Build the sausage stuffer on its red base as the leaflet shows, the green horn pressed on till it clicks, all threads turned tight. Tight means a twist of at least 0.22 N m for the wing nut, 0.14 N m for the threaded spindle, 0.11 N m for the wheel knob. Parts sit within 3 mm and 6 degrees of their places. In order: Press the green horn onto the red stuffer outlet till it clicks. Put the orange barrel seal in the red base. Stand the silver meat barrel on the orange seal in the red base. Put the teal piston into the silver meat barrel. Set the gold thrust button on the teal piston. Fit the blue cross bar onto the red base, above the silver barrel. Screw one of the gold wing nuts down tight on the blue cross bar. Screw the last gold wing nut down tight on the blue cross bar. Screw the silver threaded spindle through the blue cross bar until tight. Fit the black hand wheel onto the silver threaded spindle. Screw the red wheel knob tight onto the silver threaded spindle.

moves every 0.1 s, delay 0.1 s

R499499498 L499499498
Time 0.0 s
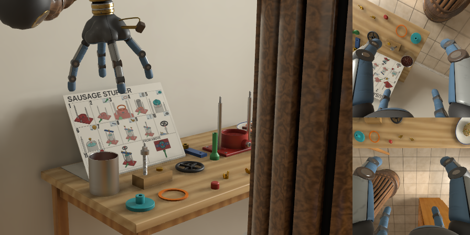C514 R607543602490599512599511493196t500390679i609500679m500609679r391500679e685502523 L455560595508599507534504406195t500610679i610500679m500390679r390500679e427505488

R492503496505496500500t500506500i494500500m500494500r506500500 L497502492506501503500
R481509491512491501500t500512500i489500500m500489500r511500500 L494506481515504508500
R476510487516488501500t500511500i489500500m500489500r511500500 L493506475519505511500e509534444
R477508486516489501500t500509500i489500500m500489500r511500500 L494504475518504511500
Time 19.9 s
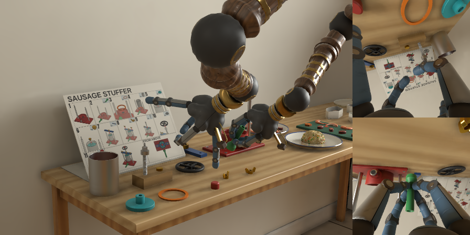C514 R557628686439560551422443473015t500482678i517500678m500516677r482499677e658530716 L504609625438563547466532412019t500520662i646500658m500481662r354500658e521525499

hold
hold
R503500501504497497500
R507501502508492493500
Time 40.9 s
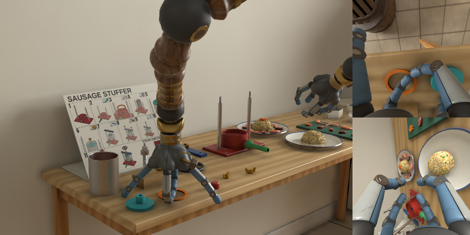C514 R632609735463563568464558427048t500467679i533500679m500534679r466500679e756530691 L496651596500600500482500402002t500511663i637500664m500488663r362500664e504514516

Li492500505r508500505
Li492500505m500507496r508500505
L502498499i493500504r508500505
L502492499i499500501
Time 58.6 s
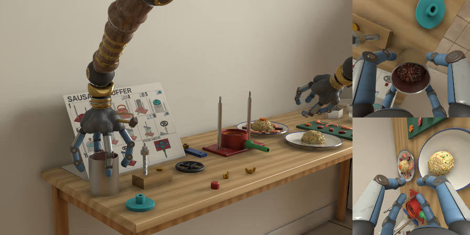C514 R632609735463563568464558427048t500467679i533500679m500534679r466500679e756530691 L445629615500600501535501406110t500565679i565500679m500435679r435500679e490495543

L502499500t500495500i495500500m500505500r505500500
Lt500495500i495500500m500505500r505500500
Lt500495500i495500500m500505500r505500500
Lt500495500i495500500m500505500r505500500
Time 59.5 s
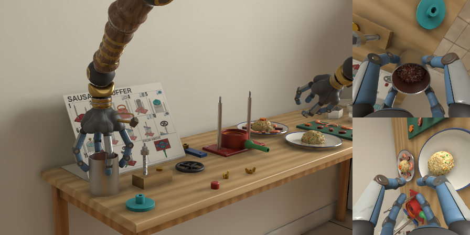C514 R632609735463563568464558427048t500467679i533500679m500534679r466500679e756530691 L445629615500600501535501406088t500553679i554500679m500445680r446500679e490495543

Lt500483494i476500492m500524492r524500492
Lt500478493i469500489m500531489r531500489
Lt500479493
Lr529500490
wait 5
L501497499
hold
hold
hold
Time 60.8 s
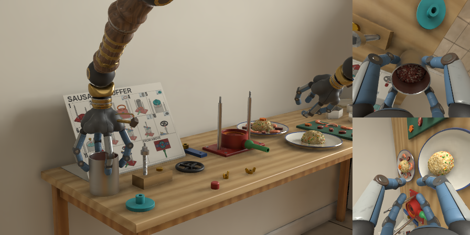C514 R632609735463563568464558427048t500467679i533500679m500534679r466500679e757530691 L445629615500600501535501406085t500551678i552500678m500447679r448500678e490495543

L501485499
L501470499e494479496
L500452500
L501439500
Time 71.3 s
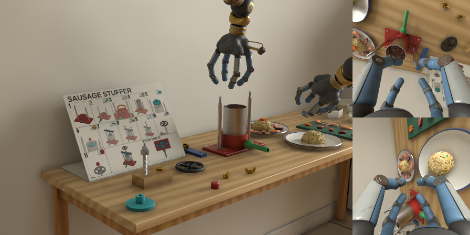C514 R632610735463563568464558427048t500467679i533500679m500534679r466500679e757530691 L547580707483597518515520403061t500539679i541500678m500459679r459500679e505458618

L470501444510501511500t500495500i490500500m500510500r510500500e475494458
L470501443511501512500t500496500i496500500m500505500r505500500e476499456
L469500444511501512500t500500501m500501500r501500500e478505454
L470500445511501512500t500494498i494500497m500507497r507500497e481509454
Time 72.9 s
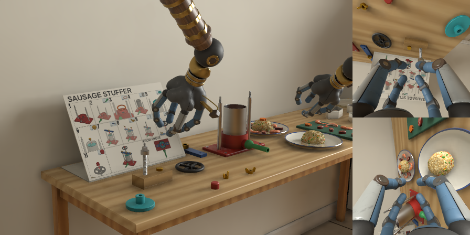C514 R632609735463563568464558427048t500467679i533500679m500534679r466500679e756529691 L493604618467587535504539408040t500530679i530500679m500470679r471500679e486462533

L476533460487500487500e502504490
L477530463488500488500e501506495
L479527466489501489500e501511497
L481527468489501490500e501516499
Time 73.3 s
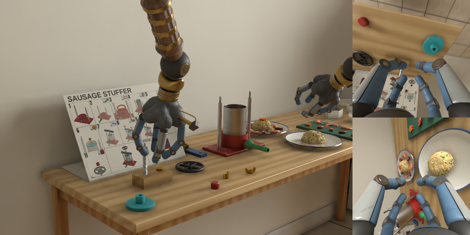C514 R632610735463563568464558427048t500467679i533500679m500534679r466500679e756530692 L483619601484597518509520402040t500530679i530500679m500470679r471500679e488466528

L481527467489501491500e500518504
L484525471490500491500e501521502
L489516480493500494500e503522496
L495508488496500496500e504517492
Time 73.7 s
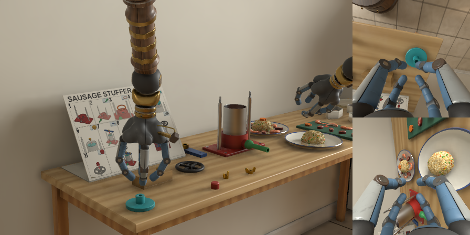C514 R632609735463563568464558427048t500467679i533500679m500534679r466500679e756530691 L475631588497600504510504401040t500530679i530500679m500470679r471500679e489475527

L499504493497500498500e504513492
L500502497e503512495
L500501498e503510495
Le503508494
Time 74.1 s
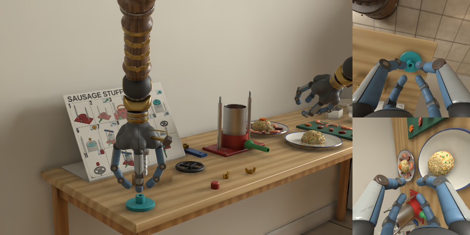C514 R632609735463563568464558427048t500467679i533500679m500534679r466500679e756530691 L474633585500600501510500400040t500530679i530500679m500470679r471500679e490480523

L500499500500500500500
hold
hold
hold
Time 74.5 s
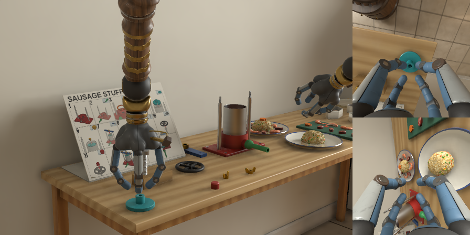C514 R632609735463563568464558427048t500467679i533500679m500534679r466500679e756530691 L473633585500600500509500400040t500530679i530500679m500470679r471500679e491481522

hold
hold
L502499500
hold
L502499500
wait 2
L502510500e504518498
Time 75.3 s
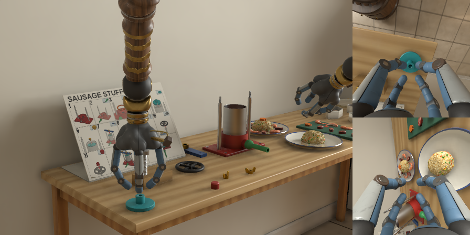C514 R632609735463563568464558427048t500467679i533500679m500534679r466500679e756530691 L474633585500600500509500400040t500530679i530500679m500470679r471500679e491481522

L503521501e509532493
L503522500500500501500e511535492
L501516499e511529491
L501509500e509522493
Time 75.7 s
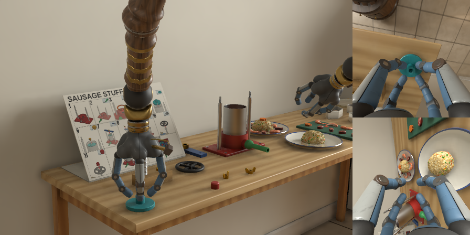C514 R632609735463563568464558427048t500467679i533500679m500534679r466500679e756530691 L474641585500600500509500400040t500530679i530500679m500470679r471500679e495494518

L501505500e507516495
Le506512495
L501500500e506510494
hold
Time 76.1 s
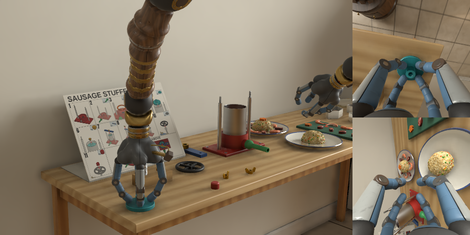C514 R632609735463563568464558427048t500467679i533500679m500534679r466500679e756530691 L474643585500600500510500400040t500530679i530500679m500470679r471500679e498499515

hold
hold
Lt500494499i495500500m500505500r504500500
hold
Lt500495500i495500500m500505500r505500500
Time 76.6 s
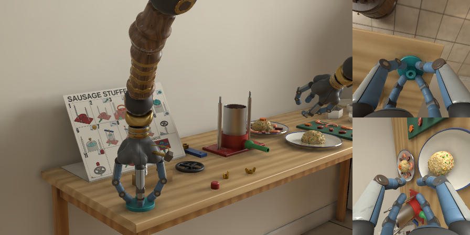C514 R632609735463563568464558427048t500467679i533500679m500534679r466500679e756530691 L474643585500600500509500400035t500527679i528500679m500472679r472500679e498499515

Lt500496500i495500500m500505500r505500500
Lt500496500i495500500m500505500r505500500
Lt500495500i494500500m500505500r505500500
Lt500495500i494500500m500506500r505500500
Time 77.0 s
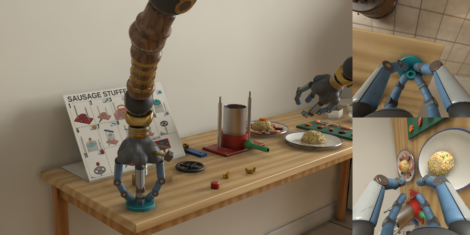C514 R632609735463563568464558427048t500467679i533500679m500534679r466500679e756530691 L474643585500600500509500400024t500521679i522500679m500477679r478500679e498499515

Lt500501500i499500499m500501499r505500500
Lt500496497i492500495m500508495r507500496
Lt500488493i481500489m500519489r517500490
Lt500485492i477500487m500522488r520500488
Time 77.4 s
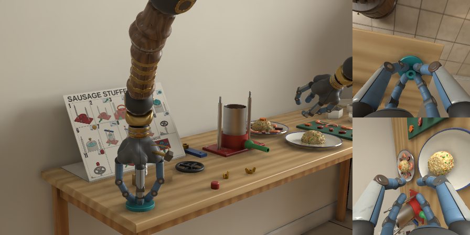C514 R632609735463563568464558427048t500467679i533500679m500534679r466500679e756530691 L474643585500600500509500400022t500520679i521500679m500479679r480500679e498499515

hold
Li479500488m500520489
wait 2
L502487502e503500493
L504476505e505499487
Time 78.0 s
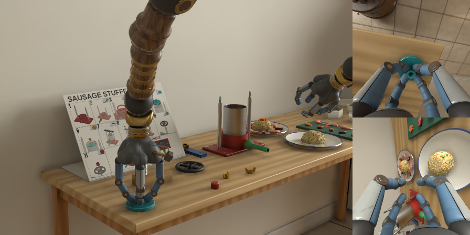C514 R632609735463563568464558427048t500467679i533500679m500534679r466500679e756530691 L474643586500600500509500400020t500519678i520500679m500480679r480500679e499499513

L509472513e501496494
L515472524t500485491i476500486m501523486r522500486
L521470535t500483490i474500484m501525485r524500484
L524467541t500481489i471500482m501528483r527500483
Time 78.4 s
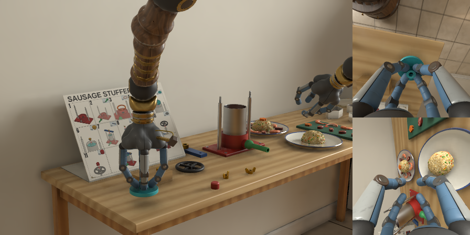C514 R632609735463563568464558427048t500467679i533500679m500534679r466500679e756530691 L479631593499600500510500400020t500519678i520500679m500480678r481500678e498496513

L526466543e487489525
L527465543500499499500
L527465544
L527465544
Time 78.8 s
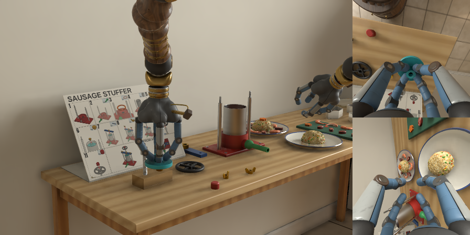C514 R632610736463563568464558427048t500467679i533500679m500534679r466500679e756530691 L490616612500600500510500401019t500519678i520500679m500480678r481500678e493492524

L527465544500500500500e488490536
L527466543
L528468544500499500500
L531471545e493496542
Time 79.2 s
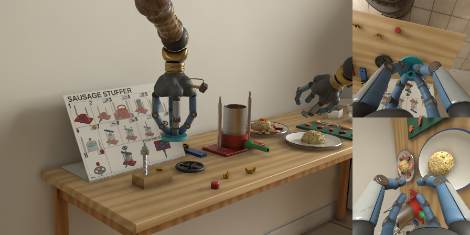C514 R632610735463563568464558427048t500467679i533500679m500534679r466500679e756530691 L502601632499600500511500401019t500519678i520500679m500480678r481500678e489489539

L535475544e495497546
L538480544e498501548
L541487543500499500500e502508550
L543492542e505510552
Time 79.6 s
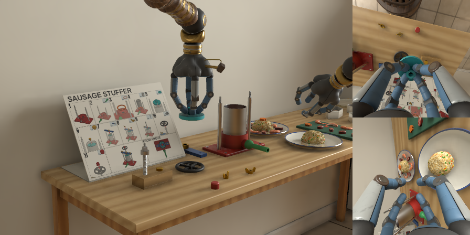C514 R632609736463563568464558427048t500467679i533500679m500534679r466500679e756530691 L518591651499600500512500401019t500519678i520500679m500480678r481500678e488489560

L545496541501499500500e508510552
L546498540e511510552
L546499540501499500500e515511554
L546499540e518511553
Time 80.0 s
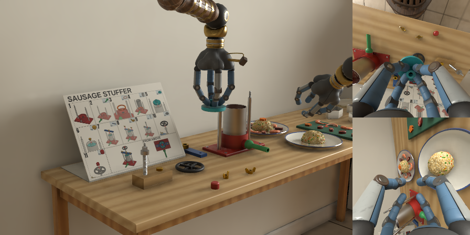C514 R632610736463563568464558427048t500467679i533500679m500534679r466500679e756530691 L538590670499600500513500401019t500519678i520500679m500480678r481500678e493493583

L546499540501499499500e521510552
L546499539e524510551
L544499539501499500500e526507550
L542500539e529506549
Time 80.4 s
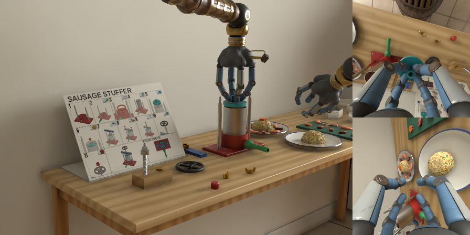C514 R632610736463563568464558427048t500467679i533500679m500534679r466500679e756530691 L558590688500600499515499401019t500519678i520500679m500480678r481500678e503497606

L536501543501499500500e531505546
L526503546e532504543
L506505549501499500500e530503536
L487508548e525502527
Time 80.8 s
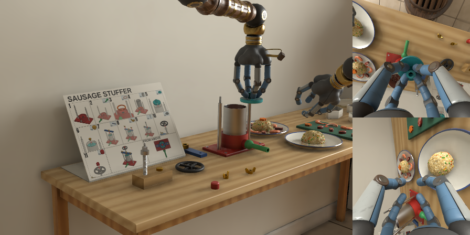C514 R632610736463563568464558427048t500467679i533500679m500534679r466500679e756530691 L572591708499600499516499401019t500519678i520500679m500480678r481500678e518498625

L474509542e520501521
L471508534e516501516
L477505522502499500500e511501510
L485502512
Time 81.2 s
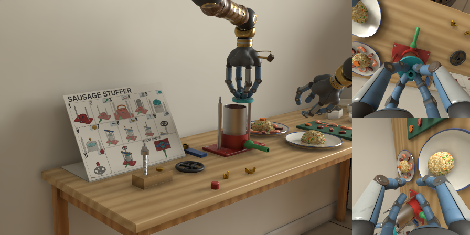C514 R632610736463563568464558427048t500467679i533500679m500534679r466500679e756530691 L563595726500600499517499402019t500519678i520500679m500480678r481500678e525498633

L491500505
L495500502
hold
L498499499
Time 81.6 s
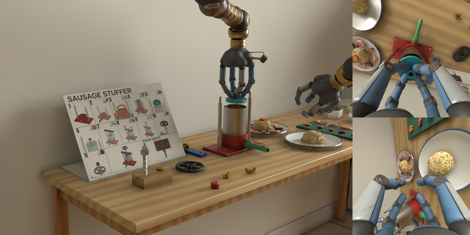C514 R632610736463563568464558427048t500467679i533500679m500534679r466500679e756530691 L560596729500600500518500402019t500519678i520500679m500480678r481500678e526499633

hold
hold
hold
hold
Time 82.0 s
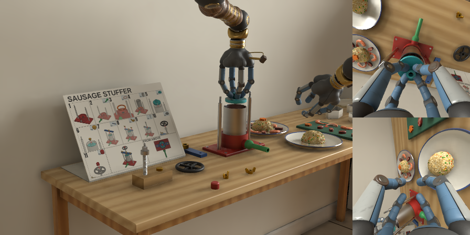C514 R632610736463563568464558427048t500467679i533500679m500534679r466500679e756530691 L560596729500600500518500402019t500519678i520500679m500480678r481500678e526499633

L500499499
L500501499m502527483
L500506498
L499507498
L499505498
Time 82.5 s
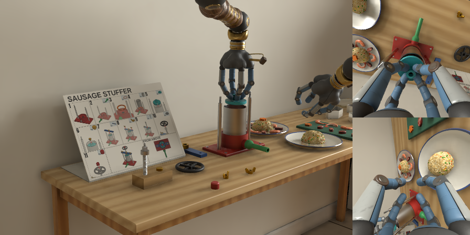C514 R632610736463563568464558427048t500467679i533500679m500534679r466500679e756530691 L560599729500600500518500402019t500519678i520500679m501480678r481500678e527500633

L499502498
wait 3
L500499499
hold
L500503498
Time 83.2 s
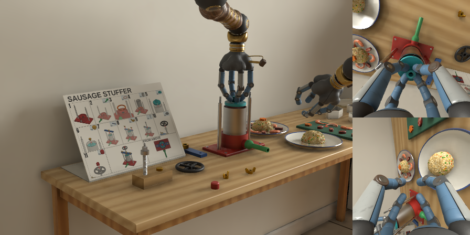C514 R632610736463563568464558427048t500467679i533500679m500534679r466500679e756530691 L560599729500600500518500402019t500519678i520500679m501480678r481500678e527501633

L500507498
L500510497
L500511497
L500513498
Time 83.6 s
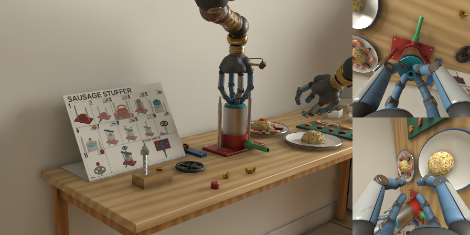C514 R632610736463563568464558427048t500467679i533500679m500534679r466500679e756530691 L559603728500600500518500402019t500519678i520500679m501480678r481500678e528503633

L500512499e508504505
L500509498
L500505498500500501500
L500503498t501481488i471499481r526500483
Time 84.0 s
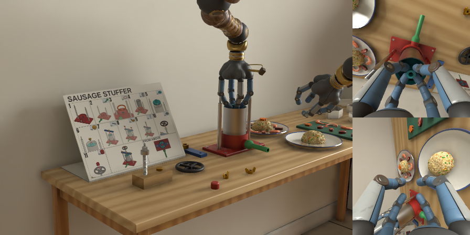C514 R632610736463563568464558427048t500467679i533500679m500534679r466500679e756530691 L559608728500600500518500402019t500519678i520500679m501480678r481500678e530504633

hold
Lt501481488
Lt501481489i471499482
hold
hold
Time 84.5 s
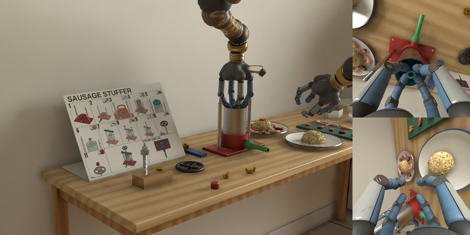C514 R632610736463563568464558427048t500467679i533500679m500534679r466500679e756530691 L559608728499600500518500402022t500520678i521500679m500479679r480500679e530505634

L500501498t501490495i485500492m501514493r514500493
Lt500500499i499500500m500501500r501500500
Lt500501500i501500500m500499500r499500500
Lt500501500i501500500m500499500r499500500
Lt500501499i502500499m500498499r498500499
Lt500502499i503500499m500498499r498500499
Lt500506500i506500500m500495500r494500500
Lt500506501i507500501m500494501r493500501
Lt500504501i508500502m500493502r491500502
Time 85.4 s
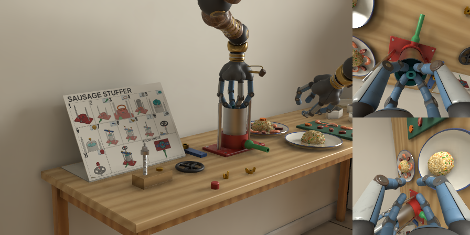C514 R632610736463563568464558427048t500467679i533500679m500534679r466500679e756530691 L559609728499600500518500402028t500525678i522500677m500477677r478500677e530505634

Li509500503m500492502r491500503
L500495499i509500503r490500503
L500485499i509500503m499492502r490500503
L499479498i507500502m499496501
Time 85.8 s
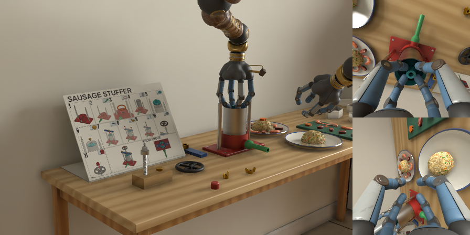C514 R632610736463563568464558427048t500467679i533500679m500534679r466500679e756530691 L560607728499600500518500402037t500527679i529500679m500471679r471500679e529503633

L499480498i499500500m500502500r501500500
L500486498i496500499r504500499
L501492498m500504499r505500499
L501496499m500502500
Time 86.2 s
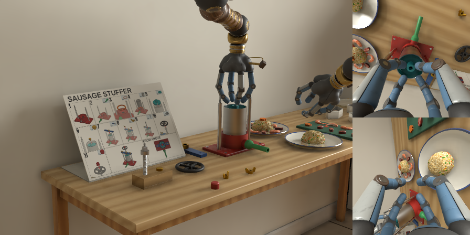C514 R632610736463563568464558427048t500467679i533500679m500534679r466500679e756530691 L559600728499600500518500402037t500527679i529500679m500471679r470500679e527501633

L500498499
Li499500500
hold
L500498498
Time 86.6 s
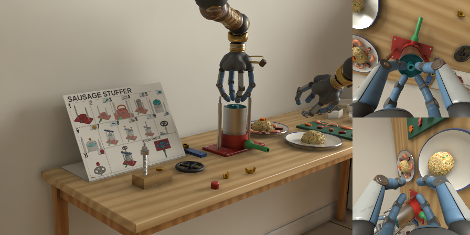C514 R632610736463563568464558427048t500467679i533500679m500534679r466500679e756530691 L559600728499600500518500402035t500527679i528500679m500472679r473500678e527501633

hold
hold
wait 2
L499500497
hold
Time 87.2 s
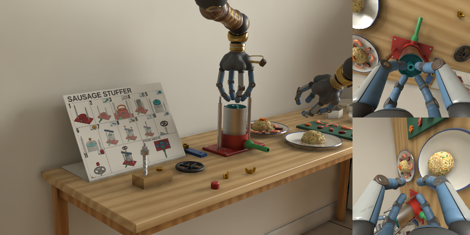C514 R632610736463563568464558427048t500467679i533500679m500534679r466500679e756530691 L559599728499600500518500402035t500527679i527500679m500472679r473500678e527501633

L499499498
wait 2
Li501500501r499500501
Lt500512504i517500506m500488503r483500506
Lt500538508i556500508m500462507r442500508
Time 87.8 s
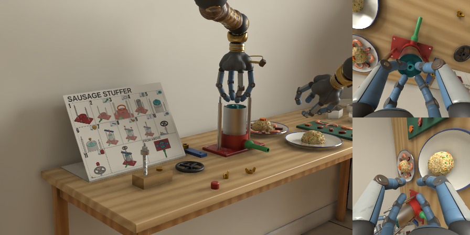C514 R632610736463563568464558427048t500467679i533500679m500534679r466500679e756530691 L559599728499600500518500402039t500530680i531500681m500471680r469500680e527501633

Lt500565505i595500491m500435504r415500497
Lt500564498i594500477m500431497r403500475
Lt500546492i562500476m500451492
Lt500524493i526500485m500475493
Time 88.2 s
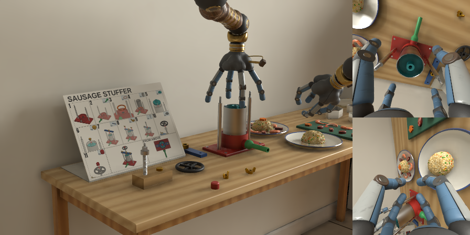C514 R632610736463563568464558427048t500467679i533500679m500534679r466500679e756530691 L559599728499600500518500402183t500602682i632500669m500399682r368500669e527501633

Lt500510496i514500489r488500490
Li506500495m500497499r494500494
Lt500499500i510500491
L499499496501500500500t500491500i507500494m500503500r497500498
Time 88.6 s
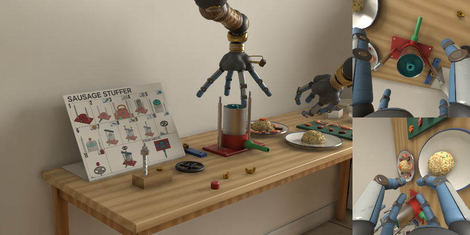C514 R632610736463563568464558427048t500467679i533500679m500534679r466500679e756530691 L559599728499600500518500402195t500611679i642500661m500390679r355500658e527501633

L491499487507501503500t500485500m500508500e481498483
L483500475514501507500m500512500e464497464
L477500466518501509500t500491500m500511500
L476500462520501510500t500495500m500511500
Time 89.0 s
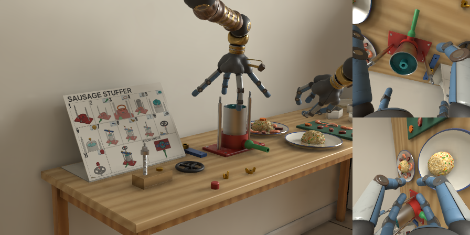C514 R632610736463563568464558427048t500467679i533500679m500534679r466500679e756530691 L552600720490598518516519403174t500596679i646500658m500402679r354500657e513500618

L476500462521502511500t500496500m500511500
L476501463521502511500t500496500m500511500e474512441
L476501464520501511500t500494500m500511500e479510444
L475502463519501511500t500492500m500511500e484511445
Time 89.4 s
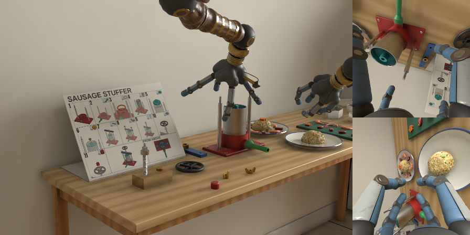C514 R632609735463563568464558427048t500467679i533500679m500534679r466500679e757530691 L541599705476585547508551414155t500590679i646500657m500415679r354500658e500504592

L474502462519501512500t500492500m500511500e489516441
L471501461518501512500t500492500m500511500
L471501460513501512500t500493500m500512500
L471501459508501512500t500493500m500512500e498505454
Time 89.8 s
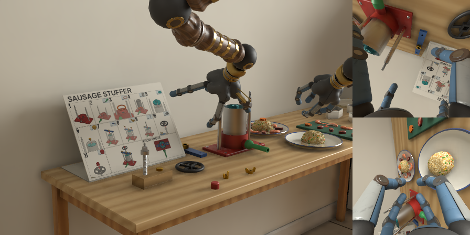C514 R632609736463563568464558427048t500467679i533500679m500534679r466500679e757530691 L528599689465565567496571429131t500580679i646500657m500428679r354500658e496512565

L470504461500501509500t500492500m500512500
L470509464492501504500t500492500m500512500
L471515466487501499500t500491500m500512500e486467492
L472518467484501495500t500489500m500512500e485459502
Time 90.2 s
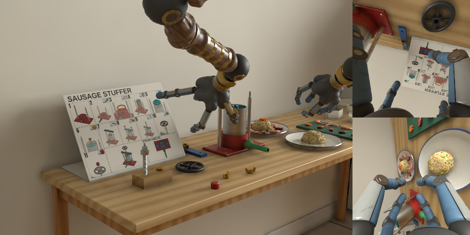C514 R632610735463563568464558427048t500467679i533500679m500534679r466500679e756530691 L515603673461567563490565424107t500570679i646500657m500443679r354500658e492503555

L473522467482501492500t500488500m500513498e486456509
L473523468481501490500t500488500m500513494e490465508
L474524469480501489500t500488500m500512490e494477503
L474525469480501488500t500488500m500511487e496483506
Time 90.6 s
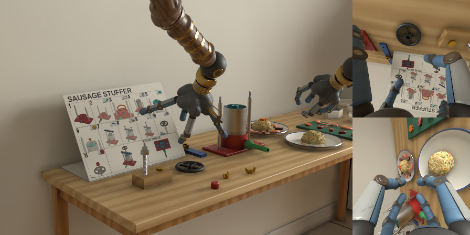C514 R632610736463563568464558427048t500467679i533500679m500534679r466500679e756530691 L504615658472586542495543410076t500555679i646500657m500459674r354500658e488489555

L476524471481501488500t500488495m500511489e495475521
L478522474483501489500t500487490m500511493e496475531
L478520477484500489500t500489488m500509497e499488526
L478521477484500490500t500488489m500504500e502506514
